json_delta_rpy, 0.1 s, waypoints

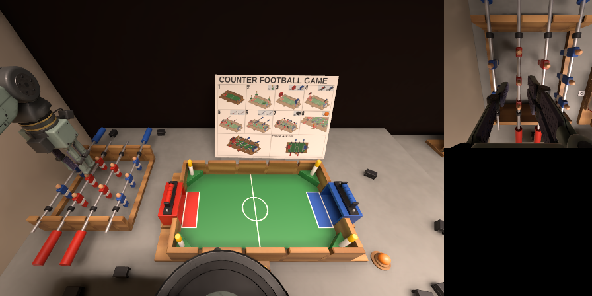R 574 417 127, 0 0 -100, -1 -100 0, 37. Base. Head 0 46. Camera 236 0 548, 69 0 -72, 0 -100 0

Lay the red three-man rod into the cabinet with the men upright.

{"arm": {"position": {"x": -2.0, "y": -1.0, "z": -8.0}, "rotation": {"roll": 0.3, "pitch": 0.0, "yaw": -0.4}}, "base": {"forward": 0.0, "left": 0.7, "turn_left": 0.0}, "head": {"pan": 0.3, "tilt": -0.7}}
